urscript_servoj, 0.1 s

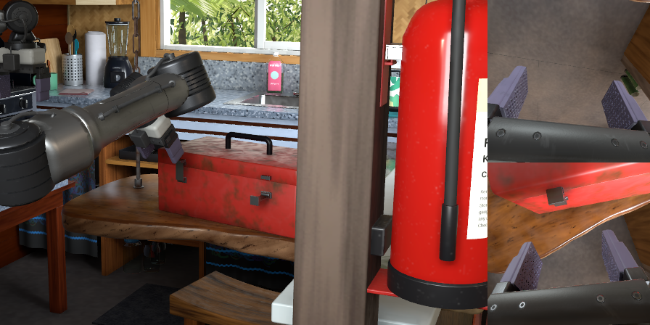R joints 105 20 -112 75 -105 65 -106, 716 -132 1125, 55 -13 -83, -23 -97 0, 76. L joints 113 26 -100 73 -70 97 -134, 608 163 1254, 0 0 -100, 0 -100 0, 94. Torso joints 386. Camera -922 -958 1506, 91 35 -22, 36 -93 1
servoj([1.8345, 0.3517, -1.9608, 1.3065, -1.8320, 1.1324, -1.8494]) # right
rq_move(49) # right
servoj([1.9800, 0.4608, -1.7471, 1.2737, -1.2262, 1.6883, -2.3409]) # left
rq_move(0) # left
set_torso([0.386])

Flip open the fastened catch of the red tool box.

servoj([1.8265, 0.3447, -1.9646, 1.2889, -1.8435, 1.1221, -1.8488]) # right
